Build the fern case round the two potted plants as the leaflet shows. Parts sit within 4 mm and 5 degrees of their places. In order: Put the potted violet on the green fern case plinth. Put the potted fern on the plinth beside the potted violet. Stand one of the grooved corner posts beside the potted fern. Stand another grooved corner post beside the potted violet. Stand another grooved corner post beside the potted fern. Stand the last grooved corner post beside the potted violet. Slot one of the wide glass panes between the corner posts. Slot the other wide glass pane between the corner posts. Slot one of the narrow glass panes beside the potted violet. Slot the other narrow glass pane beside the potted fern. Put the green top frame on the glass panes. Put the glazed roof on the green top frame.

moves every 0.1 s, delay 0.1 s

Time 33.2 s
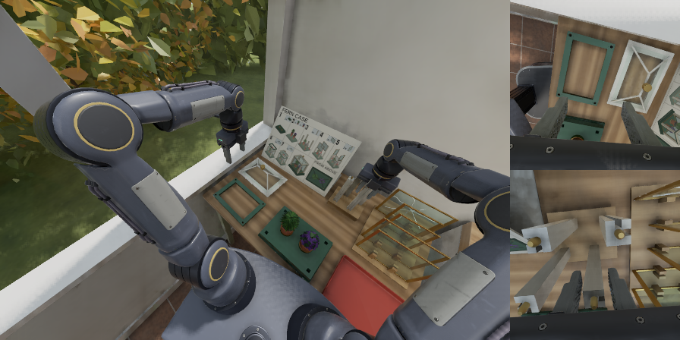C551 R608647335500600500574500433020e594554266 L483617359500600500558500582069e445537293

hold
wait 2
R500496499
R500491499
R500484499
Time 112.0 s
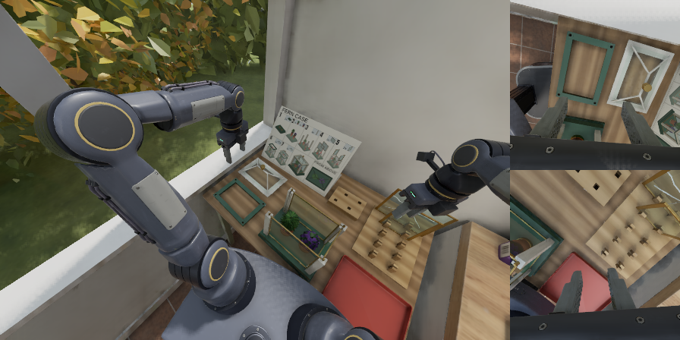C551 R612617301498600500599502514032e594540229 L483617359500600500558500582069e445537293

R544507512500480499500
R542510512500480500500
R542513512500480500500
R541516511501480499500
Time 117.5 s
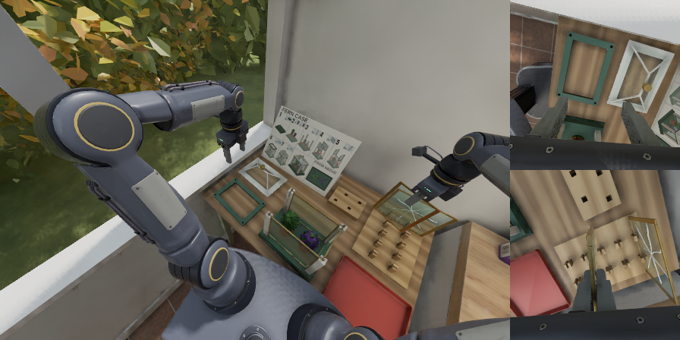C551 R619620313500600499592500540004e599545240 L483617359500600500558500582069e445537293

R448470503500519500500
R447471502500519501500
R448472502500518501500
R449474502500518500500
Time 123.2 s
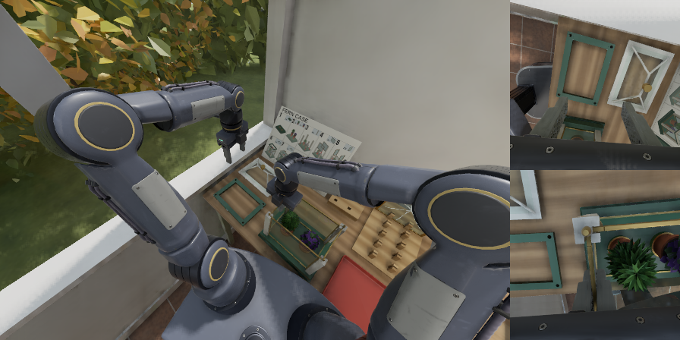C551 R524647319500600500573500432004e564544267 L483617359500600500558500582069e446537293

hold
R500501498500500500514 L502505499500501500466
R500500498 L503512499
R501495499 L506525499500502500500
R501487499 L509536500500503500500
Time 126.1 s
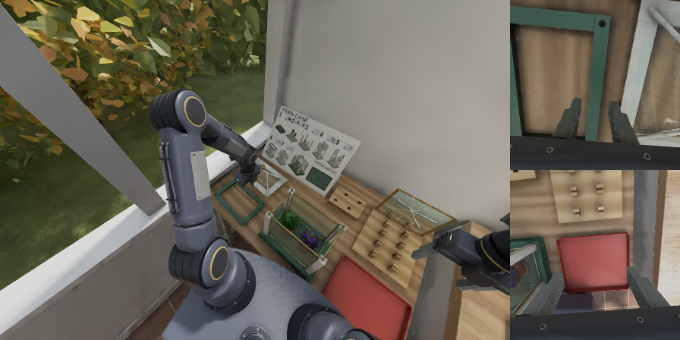C551 R613618262499600500573501432080e576537197 L493674361500600500571500571035e460553327

R507499494
hold
hold
R500499500
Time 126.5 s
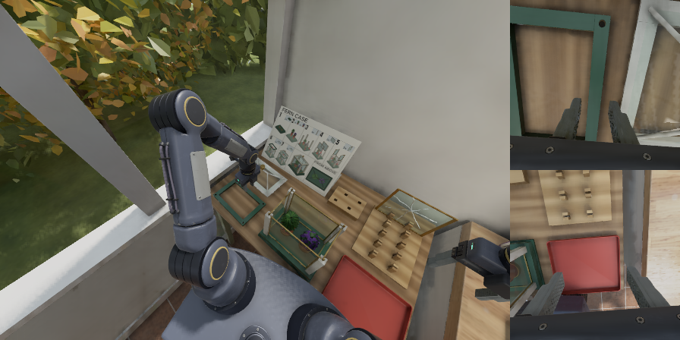C551 R616617260499600500573501432080e576537197 L493674361500600500571500571035e460553327

L499500499
L499504500
L499510500
L499519500500501500500
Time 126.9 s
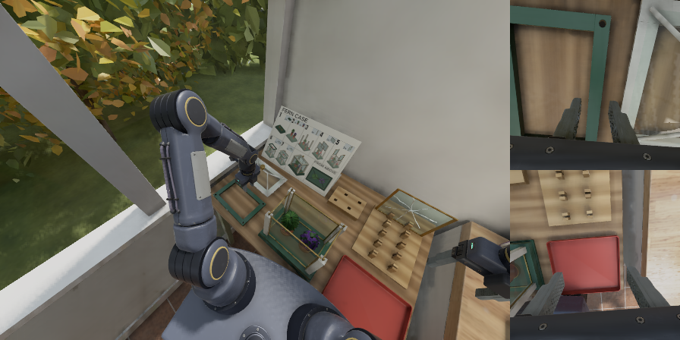C551 R616617260499600500573500432080e576537197 L493677361500600500571500571035e461554328

L499524500
L499522500
L500515500
L500507499
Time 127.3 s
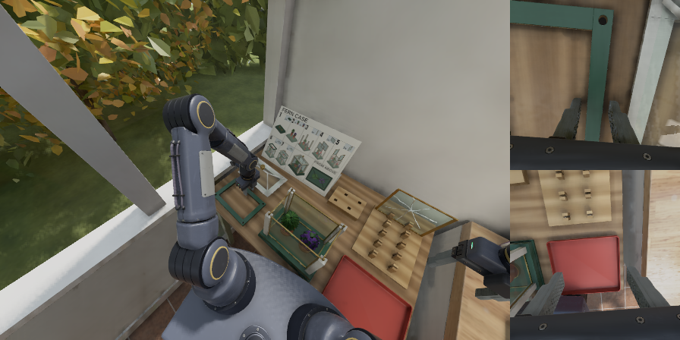C551 R616617260500600500573500432080e576537197 L493684361500600500571500570035e463559333

hold
hold
L499499499500500500466
hold
hold
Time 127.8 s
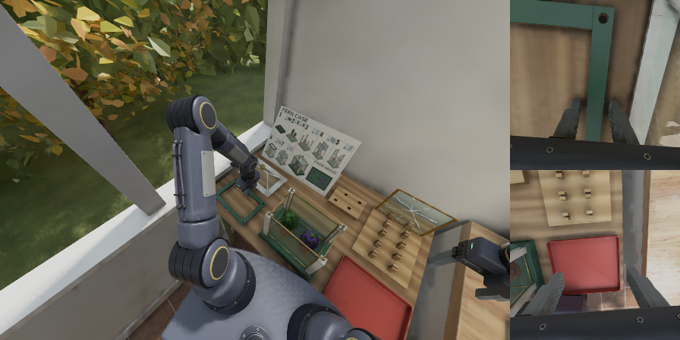C551 R616617260500600500573500432080e576537197 L493685361500600500571500570028e464559333

hold
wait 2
L500498499
L500492499
L500486499
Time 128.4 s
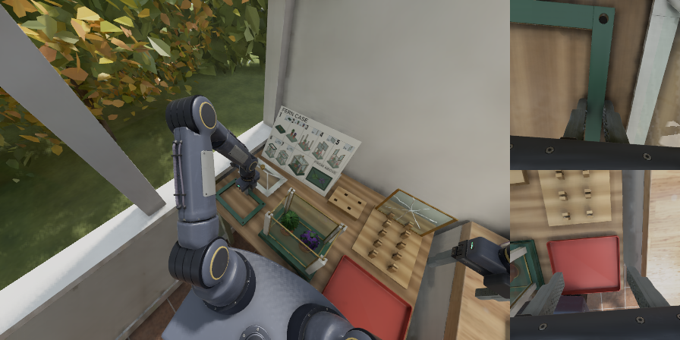C551 R616617260499600500573500432080e576537197 L493685361500600500571500570020e463558333

L500482499
L500483500
L499488500
hold
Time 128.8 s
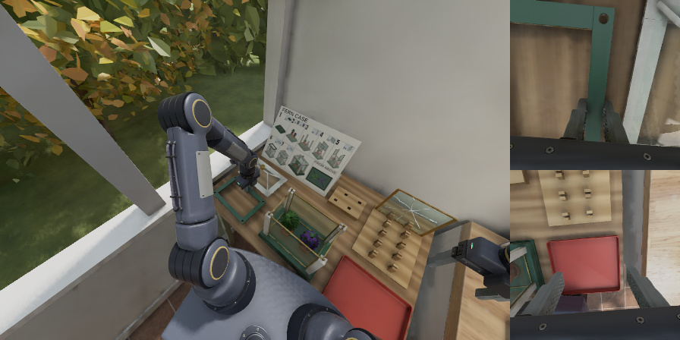C551 R616617260500600500573500432080e576537197 L493678361500600500571500570020e461555329

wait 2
L500499499
L500498499
L501493498
L503485497
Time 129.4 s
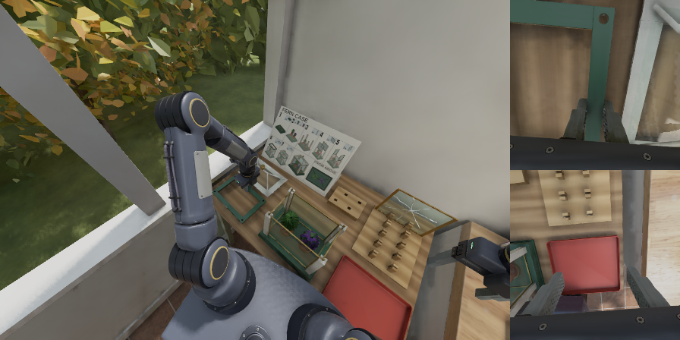C551 R616617260500600500573500432080e576537197 L493677361500600500571500570020e461554329

L506472494
L509461492
L511452490
L513447488
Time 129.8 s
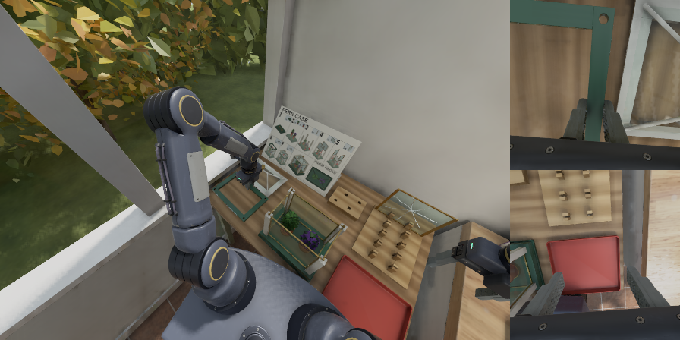C551 R616617260500600500573500432080e576537197 L496665359500600500571500570020e458547320

L515445487
L516445487
L517446486499499500500
L518448485
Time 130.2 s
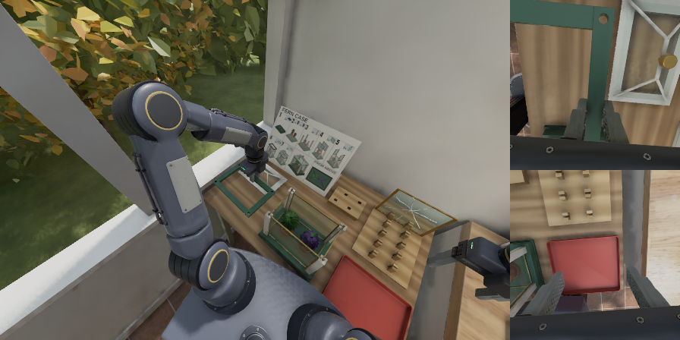C551 R616617260499600500573500432080e576537197 L503640353500600500571500570020e454540307

L520450484
L522450482
L525453480
L527455478500499500500
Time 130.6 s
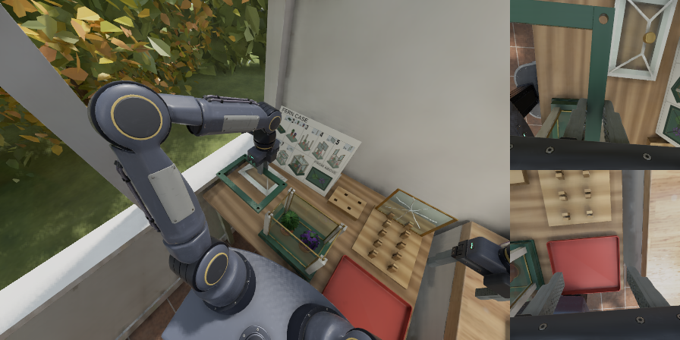C551 R617617260499600500573500432080e576537197 L511622347500600500571500571020e453537301

L531461475
L535466471
L539478468
L542490466
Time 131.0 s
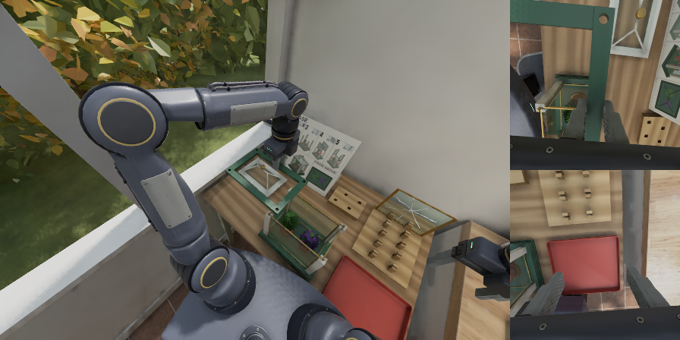C551 R617617260500600500573500432080e576537197 L524607337500600500570500571020e457537300

L542506466
L540519468500499500500
L536529471
L533536473
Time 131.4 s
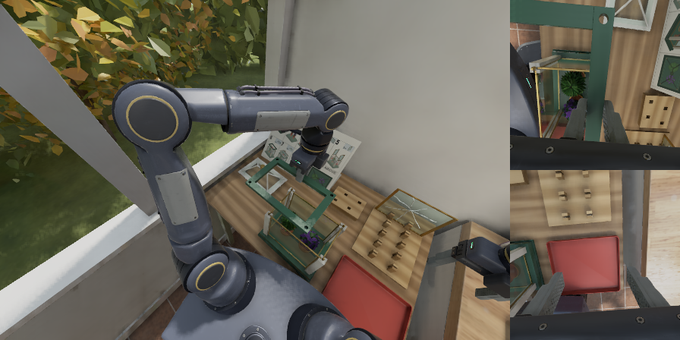C551 R616617260500600500573500432080e576537197 L542611323500600500569500572020e469538305

L526538477499500500500
L520535482
L512527489
L505518495
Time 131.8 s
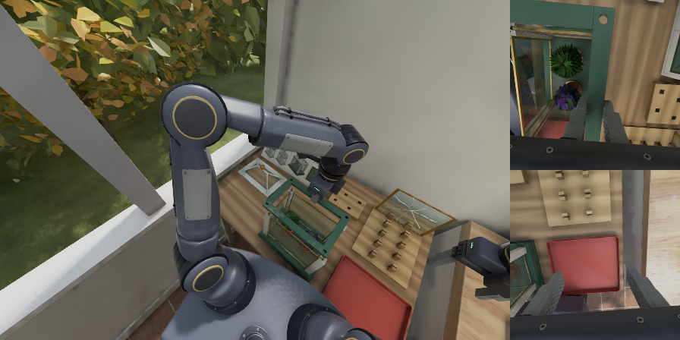C551 R616617260499600500573501432080e576537197 L552626315499600500569501572020e480541308

L500508499
L498503500
hold
hold
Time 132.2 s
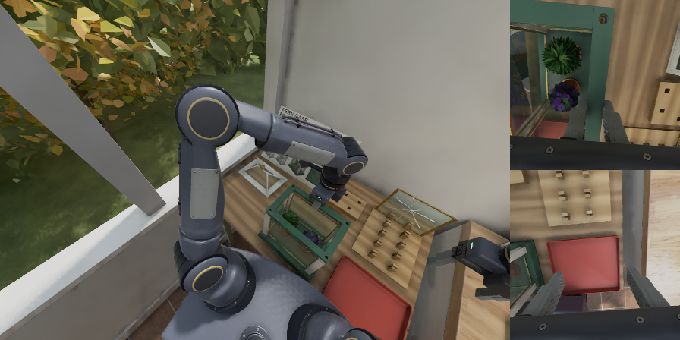C551 R616617260499600500573501432080e576537197 L553630314500600500569500572020e481541309

hold
hold
hold
L498498500
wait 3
L499502499500499500500
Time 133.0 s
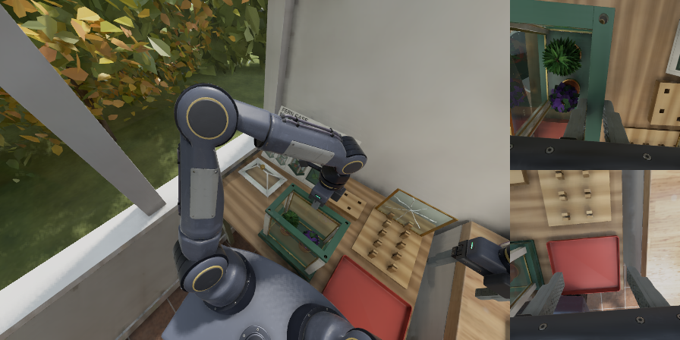C551 R616617260499600500573501432080e576537197 L553630315500600500569500572020e481541309

L499505499
L499507499
L498507499
L498507499
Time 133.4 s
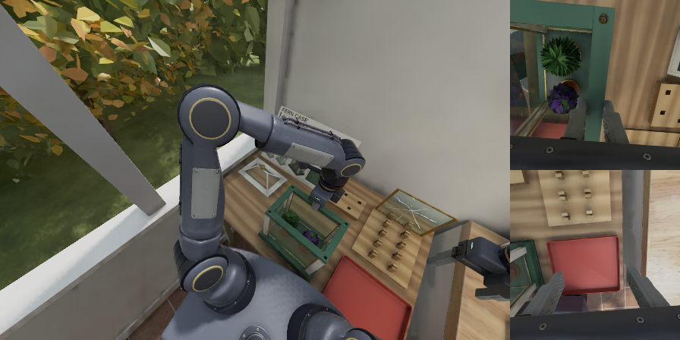C551 R616617260499600500573501432080e576537197 L553633314500600500569500573020e482541309

L499506500
L499503500
hold
hold
L499501500500500500515
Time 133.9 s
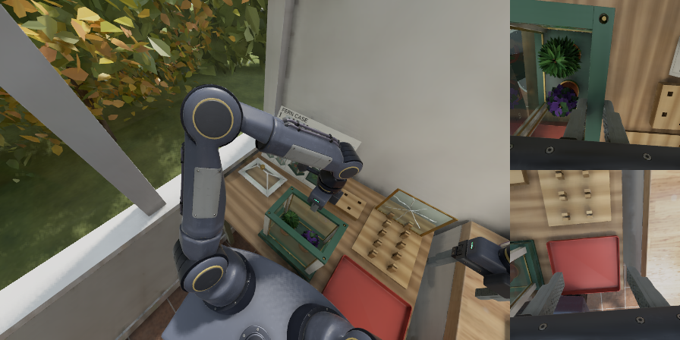C551 R616617260499600500573501432080e576537197 L553634315500600500568500573020e482542310

hold
hold
hold
hold
hold
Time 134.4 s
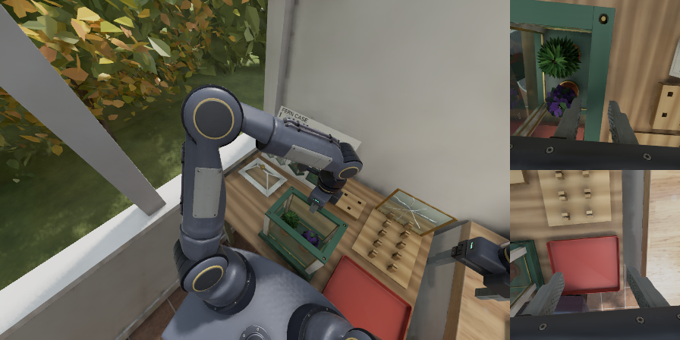C551 R616617260499600500573501432080e576537197 L553635315500600500568500573035e483542310

L498495499
L498489499
L498482500
L498476503
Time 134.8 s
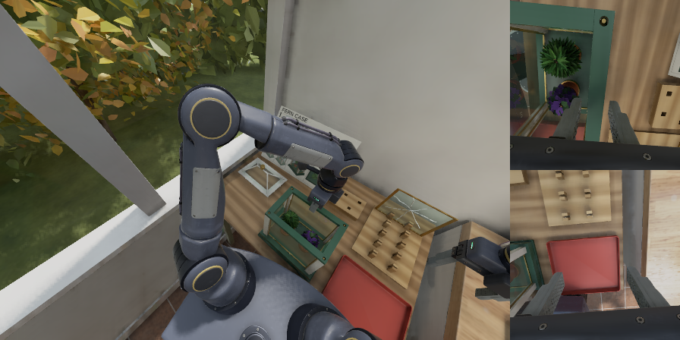C551 R616617260499600500573501432080e576537197 L553631315500600500568500573035e481541309

L493477510500500500516
L486484522
L479493534
L473499544
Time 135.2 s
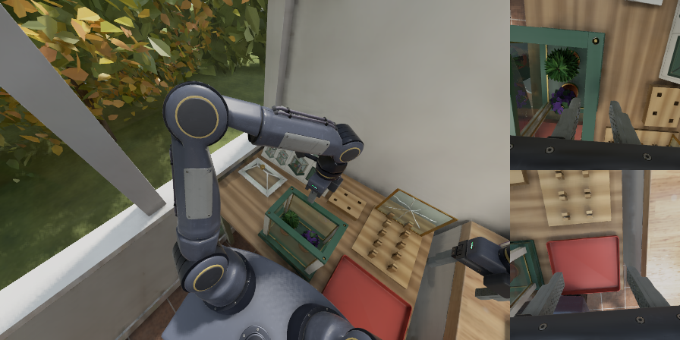C551 R616617260499600500573501432080e576537197 L548624323500600500568500573051e475540309

L470503548
L468507550
L469510549
L470511548
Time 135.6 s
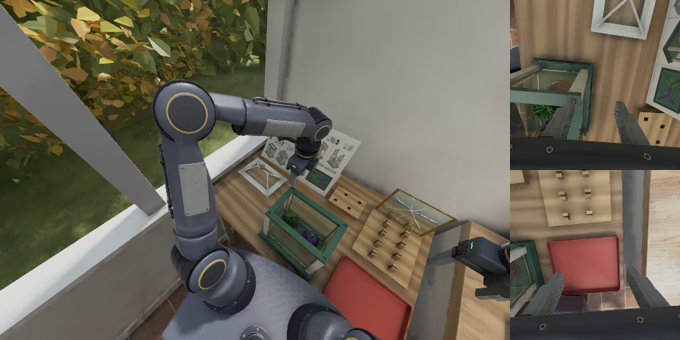C551 R616617260499600500573501432080e576537197 L534627346500600500568500573051e469542313

L470514548
L471516547
L471519546
L471522546
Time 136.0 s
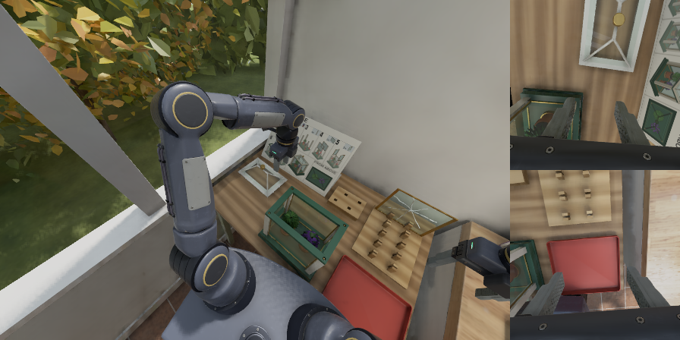C551 R616617260499600500573501432080e576537197 L524633363500600499568501573051e466546319

L472526544
L474529542
L477533536
L481538529
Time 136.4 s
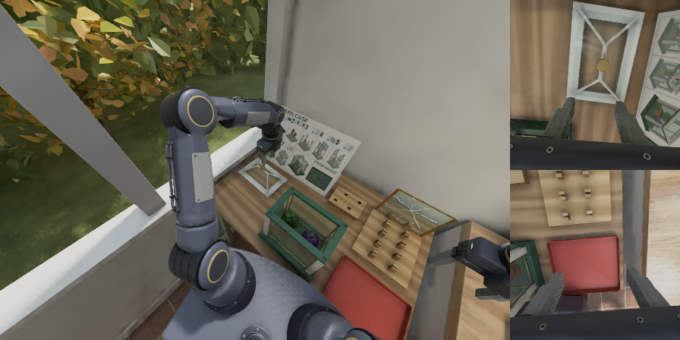C551 R616617260499600500573501432080e576537197 L513646381500600499568501573051e466554328

L488535518
L495525508
L498514501
L499505499
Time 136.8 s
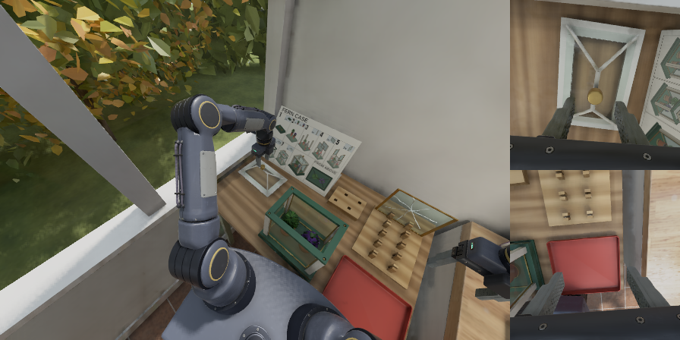C551 R616617260499600500573500432080e576537197 L510657386500600499568501573051e466559334

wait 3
L500499499
hold
L501499498
hold
hold
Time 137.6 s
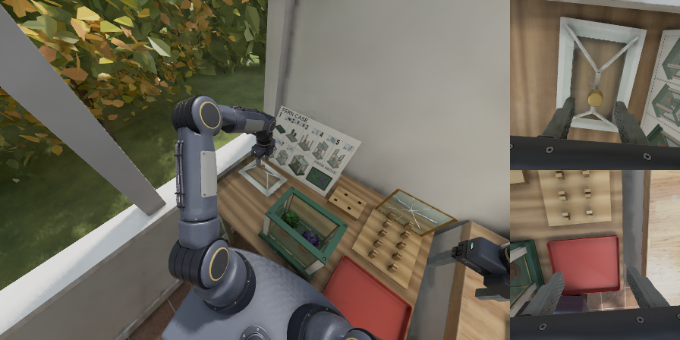C551 R616617260499600500573500432080e576537197 L511657385500600500568500573051e467559334

hold
L499504500
L499510500501500499500
L499519500
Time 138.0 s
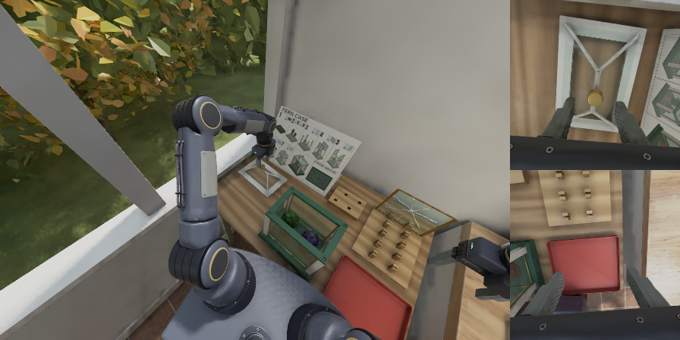C551 R616617260499600500573500432080e576537197 L511659386500600500568500573051e467560334

L499524500
L499522499
L500515499
hold
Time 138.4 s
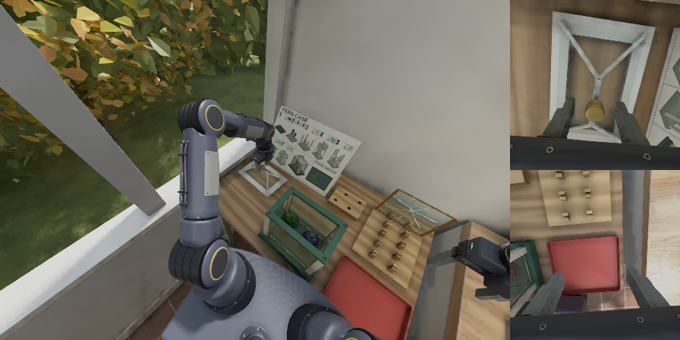C551 R616617260499600500573500432080e576537197 L510668386501600500568499573051e468564337

L500502499
hold
L499499499500500500460
L499499499500500500460
L499499499500500500460
hold
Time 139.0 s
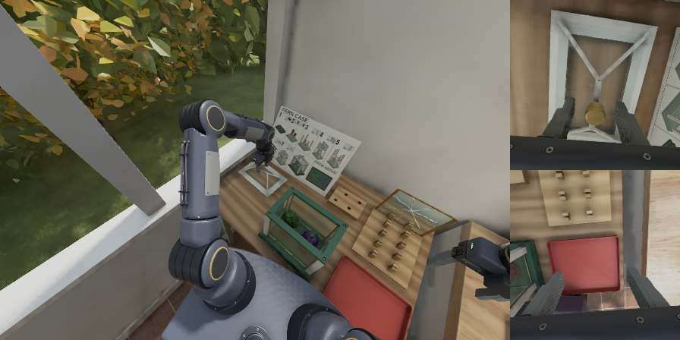C551 R616617260499600500573500432080e576537197 L510669386500600500568499573045e468564337

L500499500500500500460
L500499500500500500469
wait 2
L500496499
L500489499
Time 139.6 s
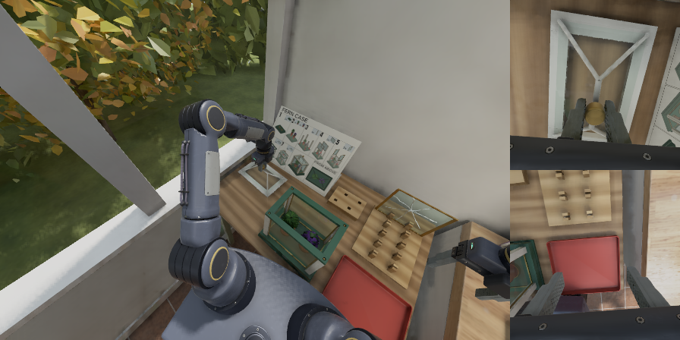C551 R616617260499600500573500432080e576537197 L510669386500600500568499573023e468564337

L500483499
L500480499
L499483499
hold
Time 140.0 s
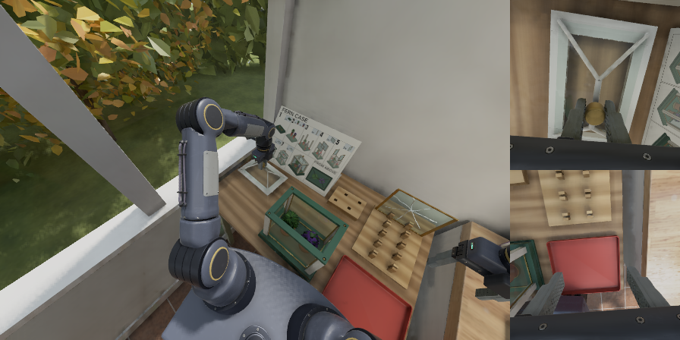C551 R616617260499600500573500432080e576537197 L510663386500600500568499573023e467561335

hold
hold
hold
L501492498
L502484495
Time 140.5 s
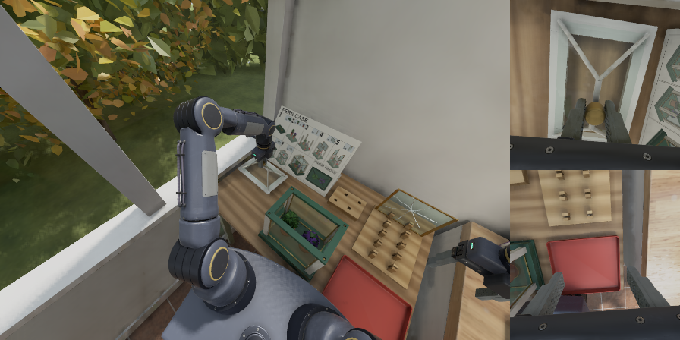C551 R616617260499600500573500432080e576537197 L510662386500600500568500573023e467561335

L503470490500499500500
L504459485
L506449482
L507447480
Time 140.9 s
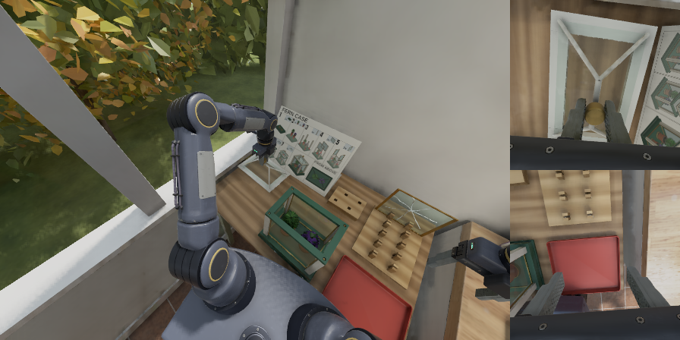C551 R616617260500600500573500432080e576537197 L512649381500600500568500574023e465553327

L508445478500499500500
L508445476
L509447475
L510448473
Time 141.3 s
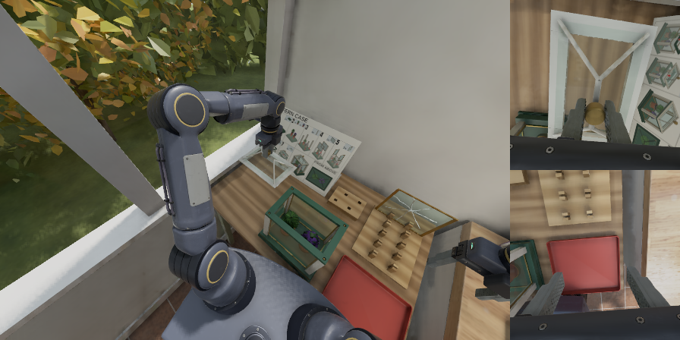C551 R616617260499600500573500432080e576537197 L515626372500600500567500574023e462545317

L511451470500499499500
L512452467
L513456463
L514460460
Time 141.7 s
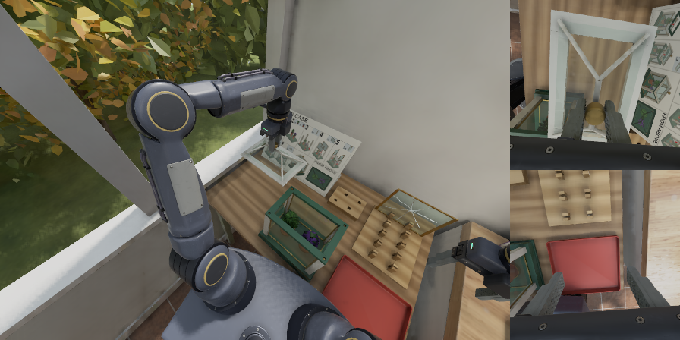C551 R616617260499600500573500432080e576537197 L520607360501600501566499575023e460540308

L516467455500499500500
L518474452
L519484448
L519493446
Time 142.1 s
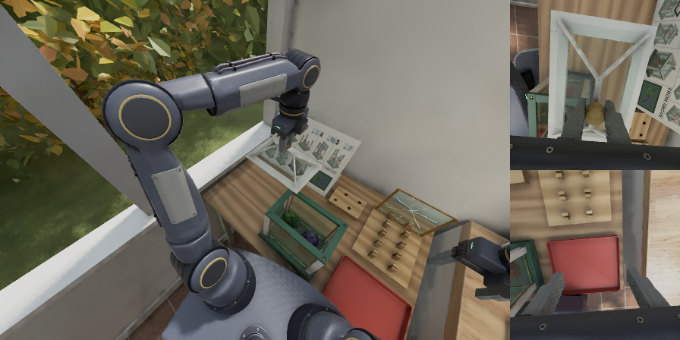C551 R616617260499600500573500432080e576537197 L527594341501600501566499576023e459537301

L519505446500499500500
L519513447
L518521450
L517527452
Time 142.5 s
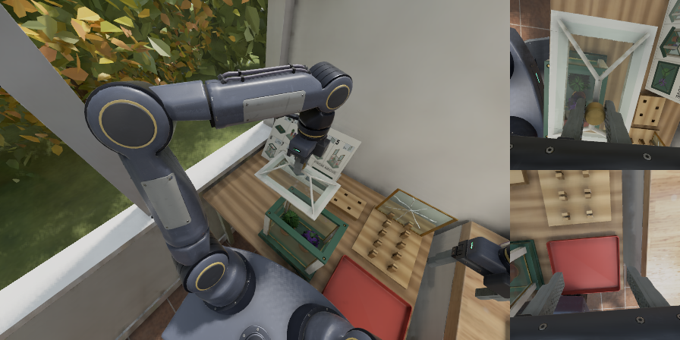C551 R616617260499600500573500432080e576537197 L536597320501600501565499576023e460536298

L514528458
L511526466499499500500
L507522478
L503516490
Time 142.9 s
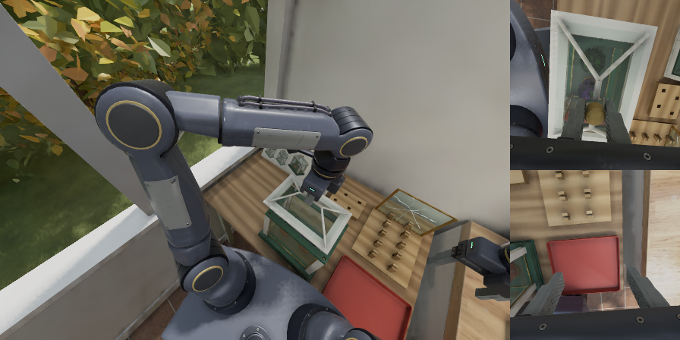C551 R616617260499600500573501432080e576537197 L542610303500600500564499577023e465535299

L500507497
hold
hold
hold
hold
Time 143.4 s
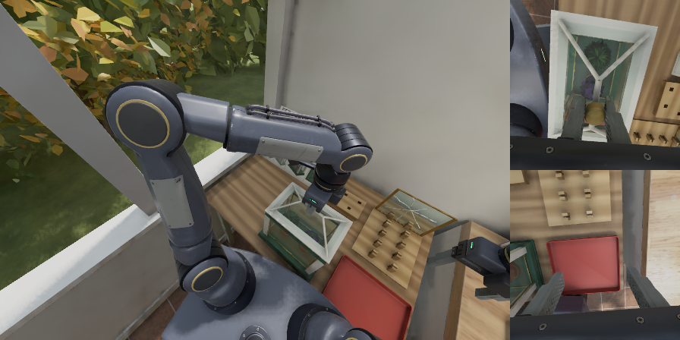C551 R616617260499600500573501432080e576537197 L542612303500600500564500577023e466536299

L498499500
hold
L498499500
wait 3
L500501499
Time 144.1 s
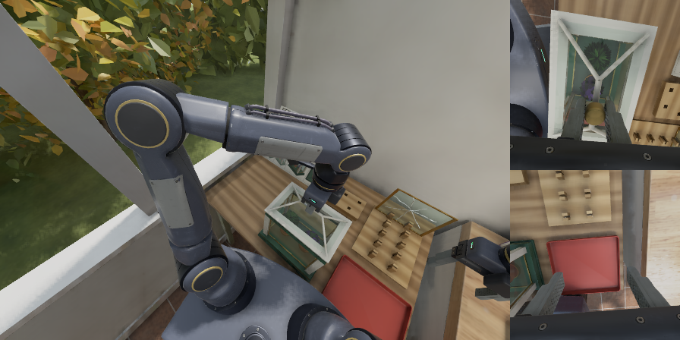C551 R616617260499600500573501432080e576537197 L542613303500600500564500577023e465536299

L500504499
L500506499
L499506499
L499505499
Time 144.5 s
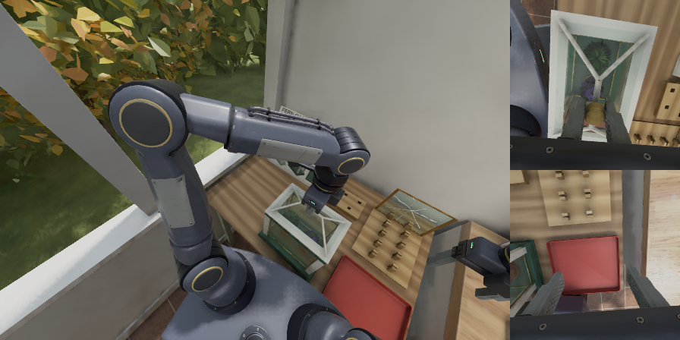C551 R616617260499600500573501432080e576537197 L542615303500600500564500577023e466536300

L499505499
hold
hold
hold
L499500500500500499525
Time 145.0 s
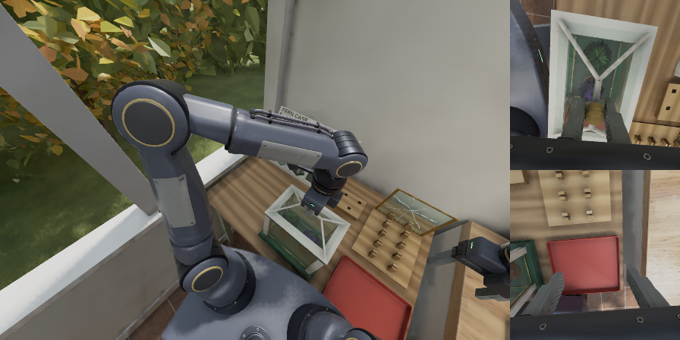C551 R616617260499600500573501432080e576537197 L542617303500600500564500577023e467536300

hold
hold
hold
hold
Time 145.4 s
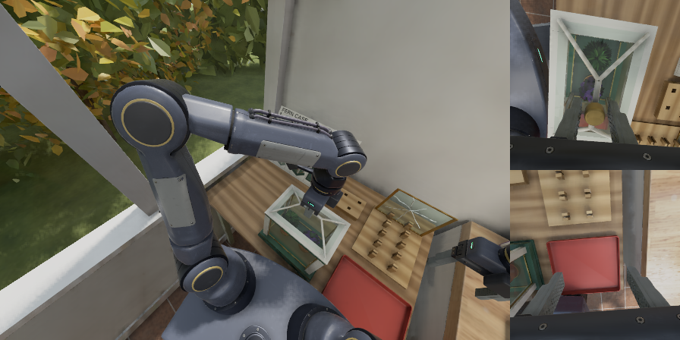C551 R616617260499600500573501432080e576537197 L542617303501600500564499577047e466536300

L498500499
L498496499
L499490499
L499481499
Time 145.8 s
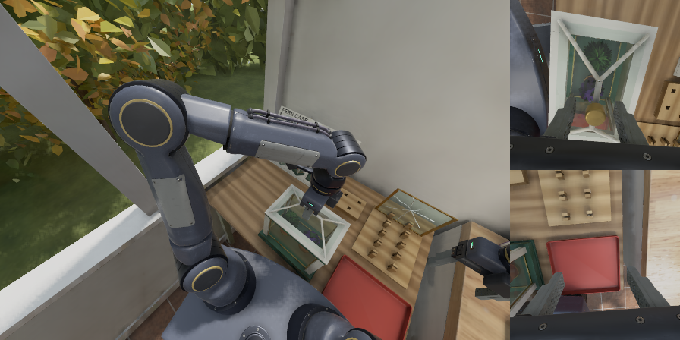C551 R616617260499600500573501432080e576537197 L542615303501600500564499577048e466536300

L497473500
L492470504501500500532
L483473512
L473480521
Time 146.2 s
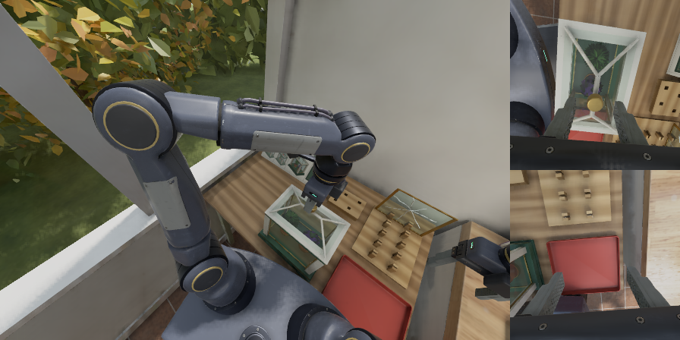C551 R616617260499600500573501432080e576537197 L539604305501600501564498577048e461535297

L465487531
L460493537
L459496539
L461497537
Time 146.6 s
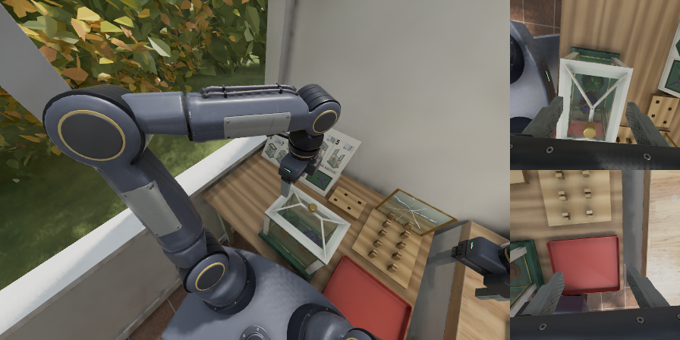C551 R617617260499600500573501432080e576537197 L524601319502600501564498577080e450535292

L463497534500500501500
L471497527
L480497519
L489498510
